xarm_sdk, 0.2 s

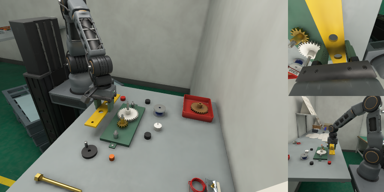R 332 -241 68, -1 0 -100, -100 0 1, 47. Base. Camera 621 -750 482, -19 83 -53, 97 25 5
arm.set_servo_cartesian([332.2, -241.4, 67.5, 179.6, 0.1, -90.1])
arm.set_gripper_position(430)
base.move(0.0, 0.0, 0.0)

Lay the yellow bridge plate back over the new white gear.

arm.set_servo_cartesian([370.4, -243.4, 98.4, 179.8, 0.1, -90.1])
arm.set_gripper_position(340)
